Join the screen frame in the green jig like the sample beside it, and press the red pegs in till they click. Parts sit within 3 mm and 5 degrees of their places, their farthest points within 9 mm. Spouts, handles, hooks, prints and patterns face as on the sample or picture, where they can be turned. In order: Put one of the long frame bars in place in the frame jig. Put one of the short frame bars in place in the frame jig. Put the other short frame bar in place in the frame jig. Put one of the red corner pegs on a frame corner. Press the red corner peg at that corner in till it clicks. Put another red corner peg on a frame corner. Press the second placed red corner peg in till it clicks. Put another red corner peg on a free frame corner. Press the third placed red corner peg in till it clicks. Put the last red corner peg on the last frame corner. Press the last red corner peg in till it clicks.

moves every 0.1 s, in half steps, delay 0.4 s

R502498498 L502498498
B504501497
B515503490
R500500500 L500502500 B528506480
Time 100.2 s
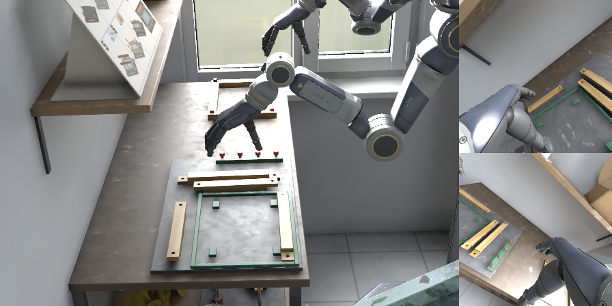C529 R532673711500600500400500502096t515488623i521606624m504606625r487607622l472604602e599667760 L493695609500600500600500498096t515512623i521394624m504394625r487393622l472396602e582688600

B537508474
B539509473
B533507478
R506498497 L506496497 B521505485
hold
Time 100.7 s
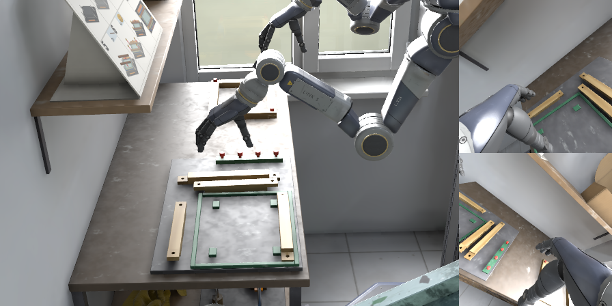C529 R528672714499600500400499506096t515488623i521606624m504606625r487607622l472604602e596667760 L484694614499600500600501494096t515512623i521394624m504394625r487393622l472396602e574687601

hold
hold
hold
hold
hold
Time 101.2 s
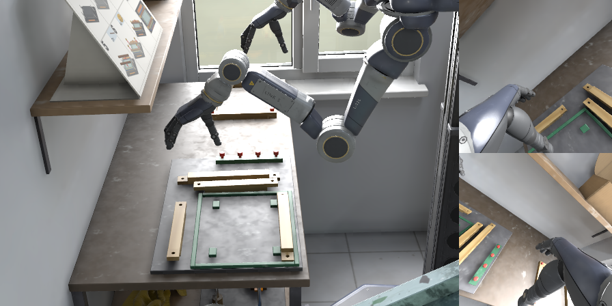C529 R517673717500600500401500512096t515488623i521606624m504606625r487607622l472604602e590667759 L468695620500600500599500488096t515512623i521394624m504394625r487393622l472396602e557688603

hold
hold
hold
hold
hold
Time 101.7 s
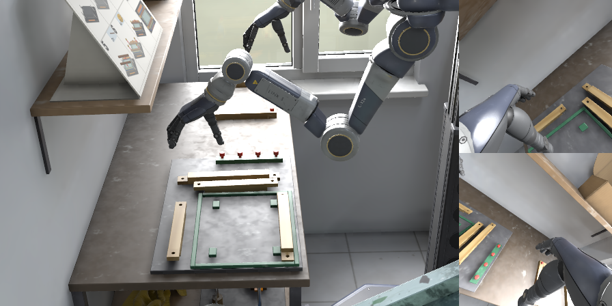C529 R518674717500600500401500512096t515488623i521606624m504606625r487607622l472604602e590667759 L469695621500600500599500488096t515512623i521394624m504394625r487393622l472396602e557687603

Lr500504501
Li501500500m501500500r500524499l501512505
Li502500500m502500500r501558481l505543504
Lr502560455l507563481
Li502500500r502539451l505551456
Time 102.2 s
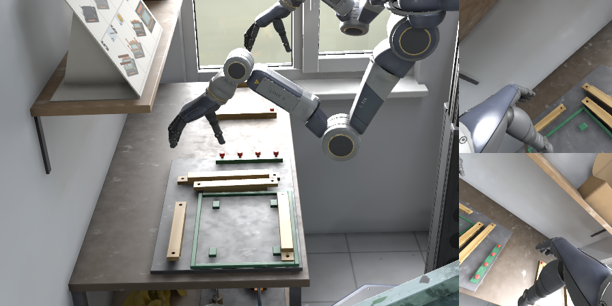C529 R519673717500600500401500512096t515488623i521606624m504606625r487607622l472604602e590667759 L469695621500600500599500488096t515512623i521394624m504394625r487393622l472396602e557688603

Lr502512467l503523458
hold
Ll500499491
L502502502500502500500t500495501i500509501m500506500r500499495l500499495
L505508510500510500500t500488501i500515501m500512500
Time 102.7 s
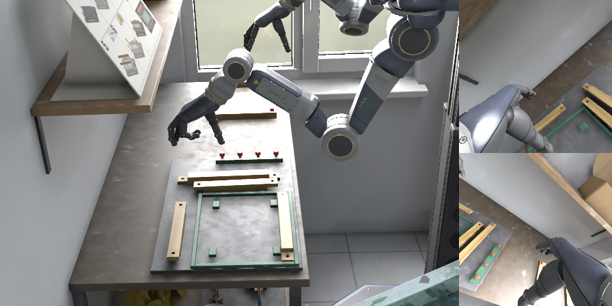C529 R519673717500600500401500512096t515488623i521606624m504606625r487607622l472604602e590667759 L469695620500600500599500488096t515512623i523395624m506394625r489460576l478463576e557688603

L510516519500518500500i500514500m500512500
L515524529500528500500t500487500i500511500m500512500
L517530537500534500500t500487500i500512500m500512500
L517534539502538500500t500486500i500513500m500512500
L516534541502538500500t500487500i500511500m500512500
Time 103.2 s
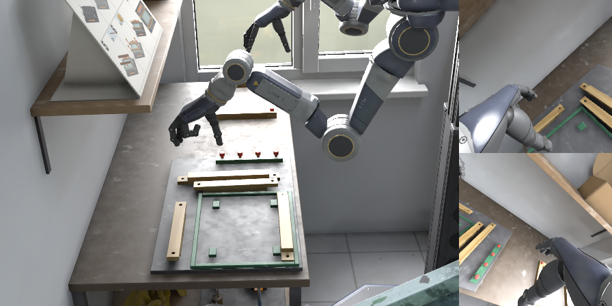C529 R518673717500600500401500512096t515488623i521606624m504606625r487607622l472604602e590667759 L470696622500600500599500483085t515504624i524407626m506402625r490460567l478461560e558688603

L518532541500538500500t500490500i500505500m500511500
L518534541500538502500t500497500i500503500m500505500
L518534541502538502500t500498500m500503500
L518534541502538500500t500498500i500503500m500502500
L518532541500538500500t500501500i500501500m500501500
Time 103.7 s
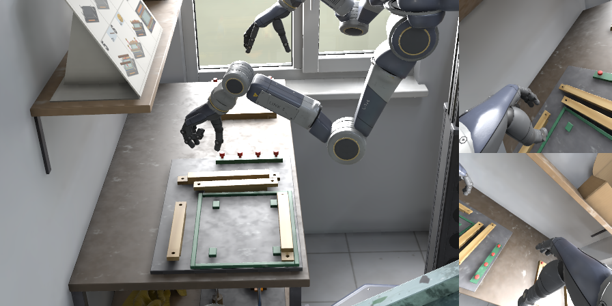C529 R519673717500600500401500512096t515488623i521606624m504606625r487607622l472604602e590667759 L474705633500600500588499452048t515485624i524424625m506420625r490460566l478461560e561690602

L516532541500538500500t500496500i500502500m500503500
L518534541502538500500t500499500i500499500m501500500
L518534541502538500500
L518532541500538500500m500499500
L518532541500538500500
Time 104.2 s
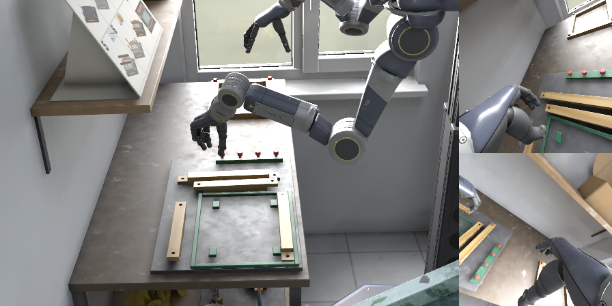C529 R519673717500600500401500512096t515488623i521606624m504606625r487607622l472604602e590667759 L478714644500600500565500424041t515482624i524427625m506426625r490460566l478461560e562690602

L518534541502538500500
L518534541502538500500
L518532541500538500500
L515538539500534500500
L513556529502528500500
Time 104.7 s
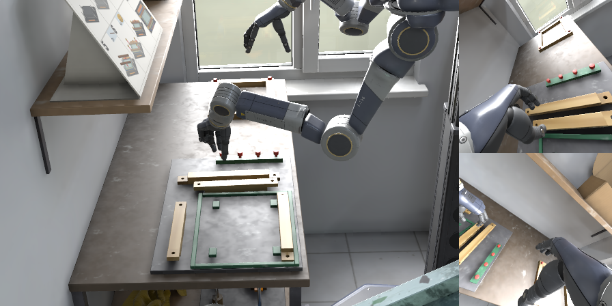C529 R519673717500600500401500512096t515488623i521606624m504606625r487607622l472604602e590667759 L482724656501600500533500406039t515480624i524426625m506426625r490460566l478461560e558688603

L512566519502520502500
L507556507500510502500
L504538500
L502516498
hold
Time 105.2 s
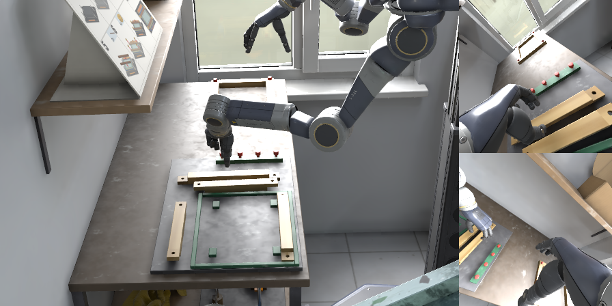C529 R518673718500600500401500512096t515488623i521606624m504606625r487607622l472604602e590667759 L486739667501600500501500400039t515480624i524426625m506426625r490460566l478461560e552684607

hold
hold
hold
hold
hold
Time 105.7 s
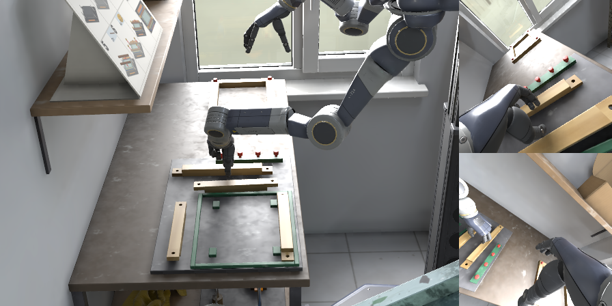C529 R519673717500600500401500512096t515488623i521606624m504606625r487607622l472604602e590667759 L486744667500600500500500400039t515480624i524426625m506426625r490460566l478461560e551683608

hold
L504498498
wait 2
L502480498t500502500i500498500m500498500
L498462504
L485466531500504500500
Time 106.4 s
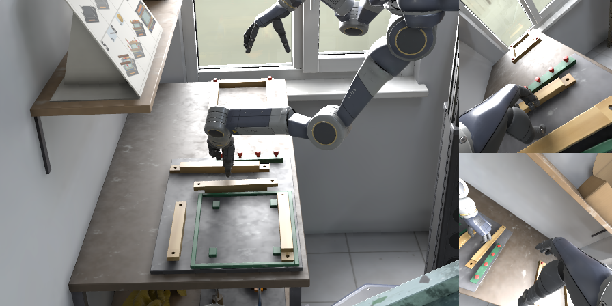C529 R519673717500600500401500512096t515488623i521606624m504606625r487607622l472604602e590667759 L486744667500600500500500400039t515480624i524426625m506426625r490460566l478461560e551683608

L473480559500506500500
L470500565500506500500
L475520552502504500500
L489528529
L501526508500502502500
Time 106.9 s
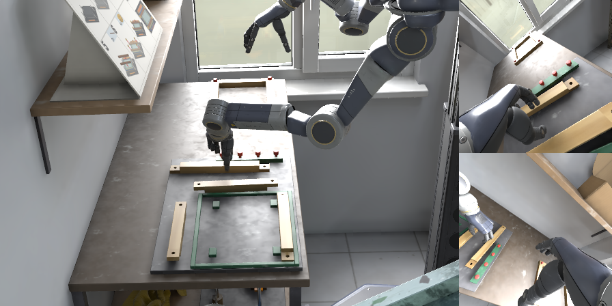C529 R519673717500600500401500512096t515488623i521606624m504606625r487607622l472604602e590667759 L485738669500600500499500400043t515482624i524424625m506424625r490460566l478461560e549682609

L504514496
hold
L502498496
hold
hold
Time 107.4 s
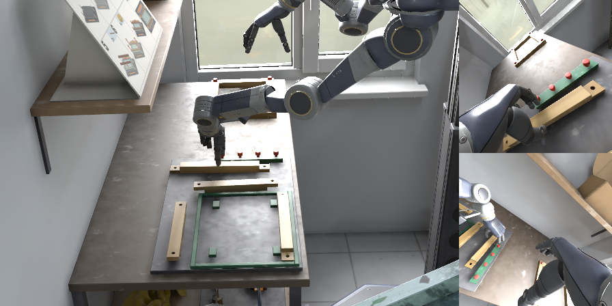C529 R518673718500600500401500512096t515488623i521606624m504606625r487607622l472604602e590667759 L479743681501600500495500400043t515482624i524424625m506424625r490460566l478461560e539669620

L504498498
hold
hold
hold
hold
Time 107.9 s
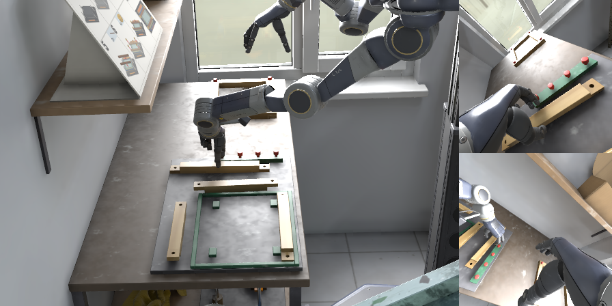C529 R518673718500600500401500512096t515488623i521606624m504606625r487607622l472604602e590667759 L479744681500600500495500400043t515482624i524424625m506424625r490460566l478461560e539668621

L502510498500498500500t500495500i500505500m500505500
L502520498
L506520497t500495500i500505500m500505500
L506512497t500496500i500505500m500505500
L506506497t500496500i500505500m500505500
Lt500496500i500505500m500505500
L506498495t500496500i500506500m500506500
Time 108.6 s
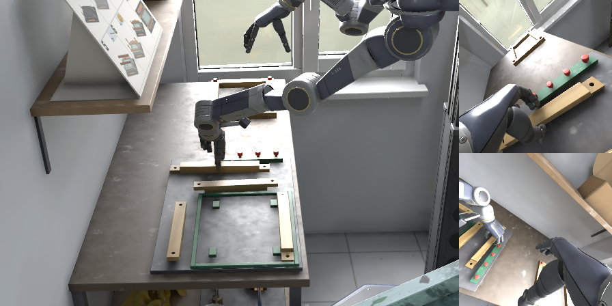C529 R519673717500600500401500512096t515488623i521606624m504606625r487607622l472604602e590667759 L479746681500600500496500400036t515479624i524428625m506427625r490460566l478461560e537666622

Lt500496499i499502499m500502499
Lt501487496i499505498m500505497r500500497l500500498
Lt502479494i499508497m500508496l501500497
Lt502479493i499510497m500509496r500500497
Lt502480494i499511497m500510496r500500497l501499497
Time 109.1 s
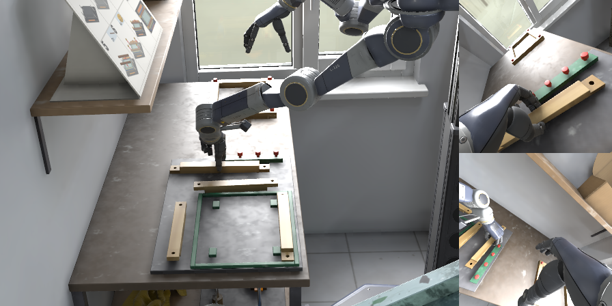C529 R519673718500600500401500512096t515488623i521606624m504606625r487607622l472604602e590667759 L479748681500600500496500400027t515475625i524433626m506433626r490460566l478461560e536664623

L502488498r500500497
L500474498r500500497l500500498
L499454494500496500500r500500497l500500498
L503440490500494500500
L502448472500484500500t502480494r500499497l500499498
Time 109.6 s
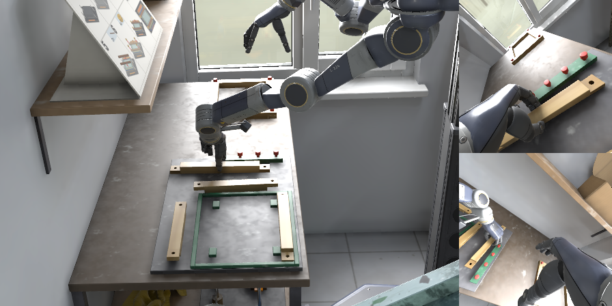C529 R519673717500600500401500512096t515488623i521606624m504606625r487607622l472604602e590667759 L479748681500600500496500400025t515473624i524434625m507433625r490460563l479461556e537665623

L498470452502472500500
L495488438502464500500
L494496436500462500500r500499499l500499498
L494498436500462500500
L494498436500462500500
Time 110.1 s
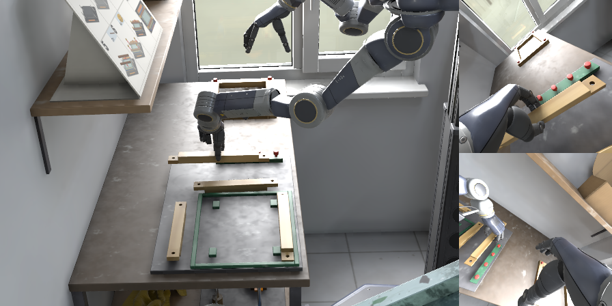C529 R519673718500600500401500512096t515488623i521606624m504606625r487607622l472604602e590667759 L479738678500600500502500400025t515473624i524434625m507433625r490460559l479460553e543675616

L494498436500462500500r499499499
L495498438500462500500
L493498438500462500500
L494498436498462500500
L494500436498462500500
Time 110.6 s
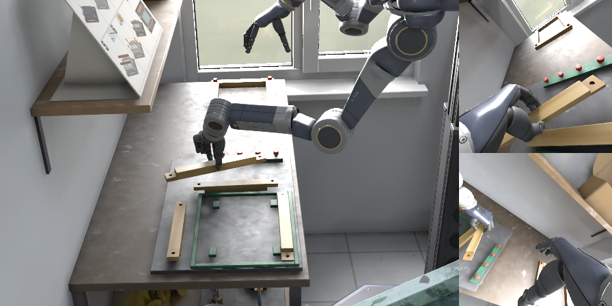C529 R519673717500600500401500512096t515488623i521606624m504606625r487607622l472604602e590667759 L477736662500600501537500407025t515473624i524434625m507433625r490458557l478458551e555686606

L495500438500462500500
L494498436500462500500
L494498436500462500500
L495498438500462500500
L495500438498462500500
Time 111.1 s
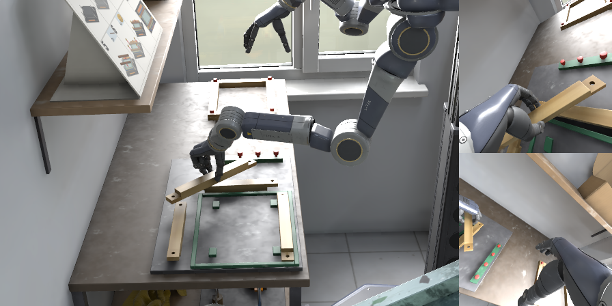C529 R519673717500600500401500512096t515488623i521606624m504606625r487607622l472604602e590667759 L475736645500600500567500426025t515473624i524434625m507433625r490458556l478458551e564691601

L495500438498462500500
L494498436500462500500
L494498436500462500500
L495500438500462500500
L495506444500466500500
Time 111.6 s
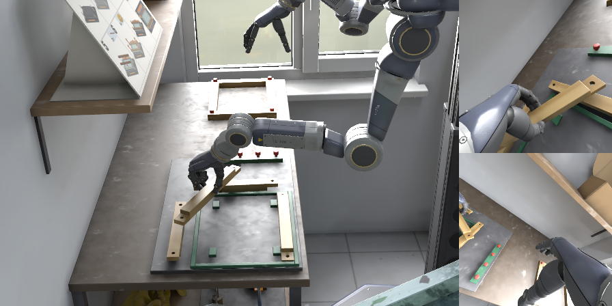C529 R519673717500600500401500512096t515488623i521606624m504606625r487607622l472604602e590667759 L473737628500600500589500455025t515473624i524434625m507433625r490458556l478458551e571694600

L496520450498470500500
L499530466498480500500
L501534486500492500500
L502526496500498500500
hold
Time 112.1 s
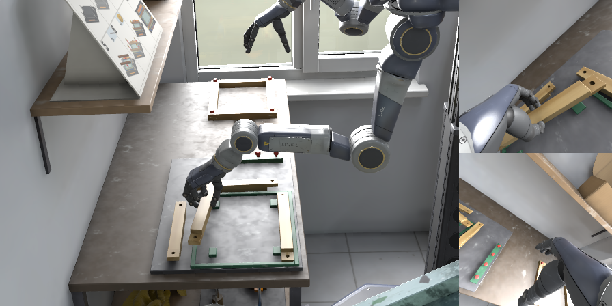C529 R519673717500600500401500512096t515488623i521606624m504606625r487607622l472604602e590667759 L471738610500600501600500491025t515473624i524434625m507433625r490458556l478458551e574694599

hold
Lt503480494m499510497r500499500
hold
hold
L500500500502498500500
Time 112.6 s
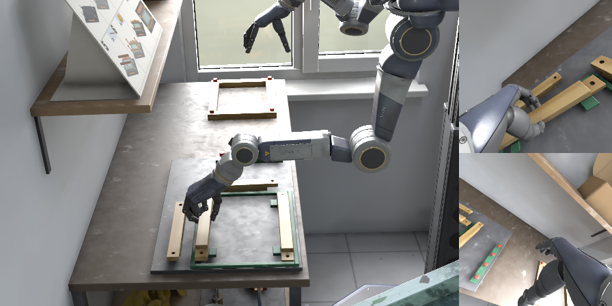C529 R518673717500600500401500512096t515488623i521606624m504606625r487607622l472604602e590667759 L471744607500600500600500498025t515473624i524434625m507433625r490458556l478458551e575694599

hold
L500504500
L502510500
L502512500
L502512498
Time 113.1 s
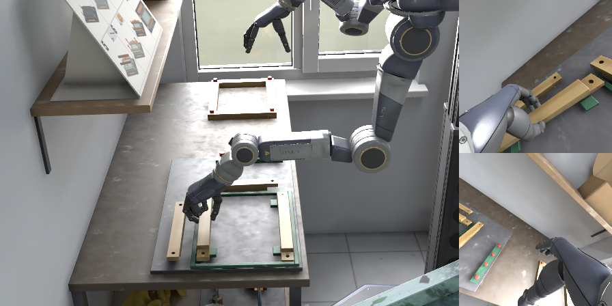C529 R519673717500600500401500512096t515488623i521606624m504606625r487607622l472604602e590667759 L471744607500600501600500499025t516474624i524434625m506434625r490457556l478458551e574694599

L502512498
L502512498
hold
L502510498
hold
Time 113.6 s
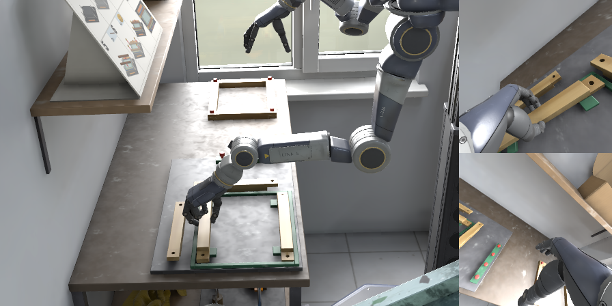C529 R519673717500600500401500512096t515488623i521606624m504606625r487607622l472604602e590667759 L471747607500600501600500499025t516474624i524434625m506434625r490457556l478458551e574694599

hold
L504510498
hold
hold
L504500498
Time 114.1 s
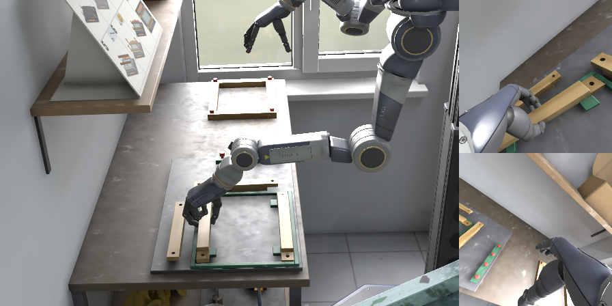C529 R519673717500600500401500512096t515488623i521606624m504606625r487607622l472604602e590667759 L470747607500600501600500499024t516474624i524434625m506434625r490457556l478458551e574694599

L504492498
L502484498
L502478500
hold
hold
hold
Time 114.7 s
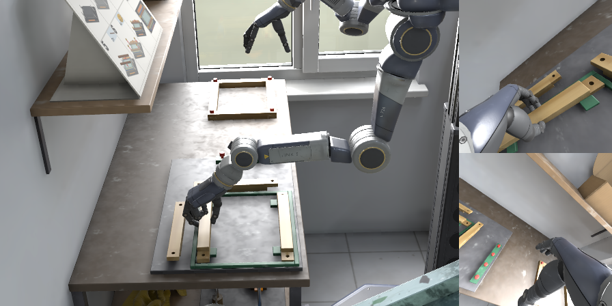C529 R518673717500600500401500512096t515488623i521606624m504606625r487607622l472604602e590667759 L470747607501600501600499499025t516474624i524434625m506434625r490457556l478458551e574694599

hold
Lt501479494
L502496498
hold
hold
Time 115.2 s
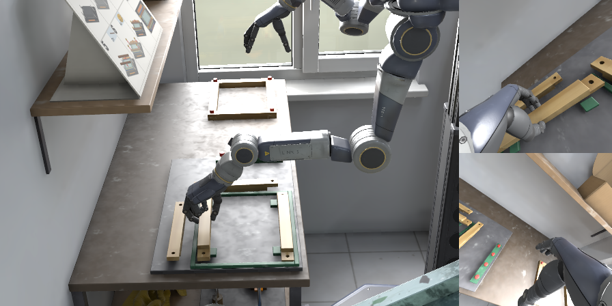C529 R519673717500600500401500512096t515488623i521606624m504606625r487607622l472604602e590667759 L471744607500600501600500499025t516474624i524434625m506434625r490457556l478458551e574694599

L500500498502502500500
L500502498502504500500
L500506498500504500500
L500508500
L502510500
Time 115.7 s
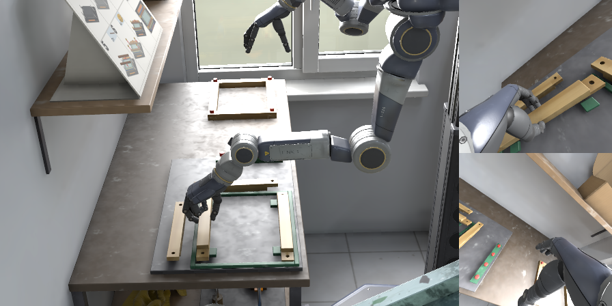C529 R519673717500600500401500512096t515488623i521606624m504606625r487607622l472604602e590667759 L471744607500600501600500499025t516474624i524434625m506434625r490457556l478458551e574694599

L502512500
L502512498
L502508498
L504506498
hold
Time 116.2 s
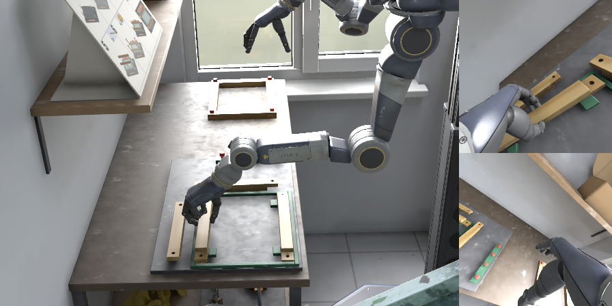C529 R518673717500600500401500512096t515488623i521606624m504606625r487607622l472604602e590667759 L470747607501600502600499496025t516474624i524434625m506434625r490457556l478458551e574694599

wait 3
L502500500t500489498i499505499m500505499
Lt499500500i500501500m500501500
L502498498t500501500i500498500m500498500
Lt500502500i500497500m500497500
Lt500503500i500496500m500496500
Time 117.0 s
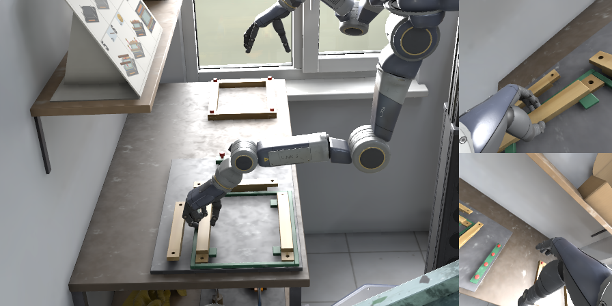C529 R519673717500600500401500512096t515488623i521606624m504606625r487607622l472604602e590667759 L470748607500600502600500496025t516474624i524434625m506434625r490457556l478458551e574694599

L502492500t500508500i500492500m500492500r500501502l500501501
L502472500t500506500r500500504l501502505
L496454498t499504500m500495500r500502506l500501504
L467450489r500501503l501502504
L438456479498498500500r500500502l500501504
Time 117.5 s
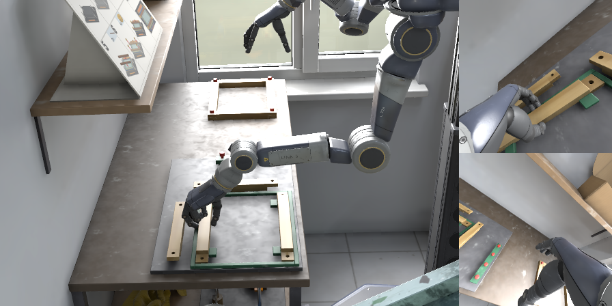C529 R518673717500600500401500512096t515488623i521606624m504606625r487607622l472604602e590667759 L470748607501600502600499496031t516477624i524431625m506431625r490457556l478458551e574694599

L425482474r500500502l501501504
L430510476498498500500l500499503
L457526486r500500502l501500502
L485530493r500500502
L502520498
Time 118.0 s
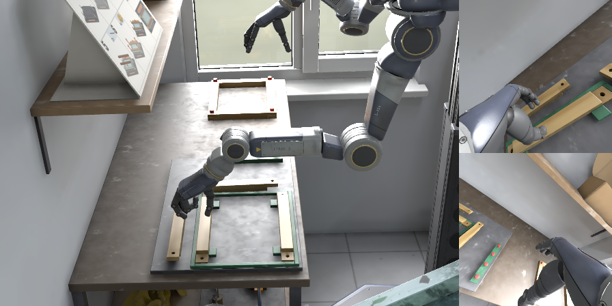C529 R519673717500600500401500512096t515488623i521606624m504606625r487607622l472604602e590667759 L463738605501600501600499497044t515483624i524424625m507424625r490459562l478461556e567692599

L504506500r500501501
Lr500501501
hold
hold
hold
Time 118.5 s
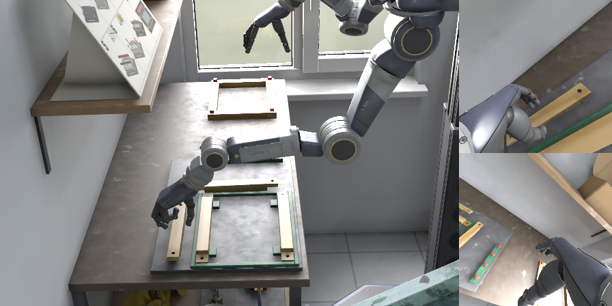C529 R518673717500600500401500512096t515488623i521606624m504606625r487607622l472604602e590667759 L453744601501600500600499498044t515483624i524424625m507424625r490459565l479461560e557687598

L502510500t500495500i499504500m500505500
L502520500i499505500
L502522500t500495500i500505500m500505500
L502516500t500495500i500505500m500505500
L502508500t500496500i500505500m500505500
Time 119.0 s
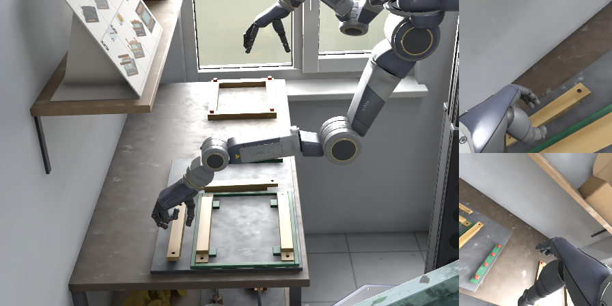C529 R518673717500600500401500512096t515488623i521606624m504606625r487607622l472604602e590667759 L453744601501600500600499498044t515483624i524424625m507424625r490460566l479461560e557688599

Lt500496500i500505500m500505500
Lt500495500i500505500m500506500
Lt500498500i500501500m500501500
Lt501490498i499503499m500504498r500500499l500499499
Lt501482495i499507498m499507497r500500497l500500497
